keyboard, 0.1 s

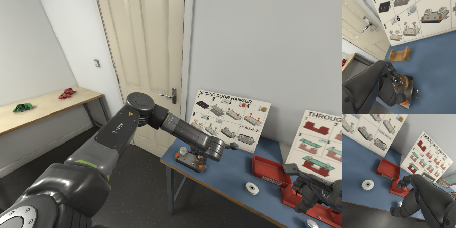R 407 441 173, -1 100 0, 68 0 73, 59, tips 15 10 124, 23 84 125, 6 84 125, -10 40 67, -22 39 60. L 150 534 400, 0 100 1, 14 1 -99, 17, tips 17 -25 107, 17 -69 108, 6 -44 65, -10 -43 58, -22 -40 52. Base. Camera 578, -1 54 84, 100 1 0

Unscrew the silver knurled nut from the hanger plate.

L> e12 middle 0 0 3 ring 1 1 1
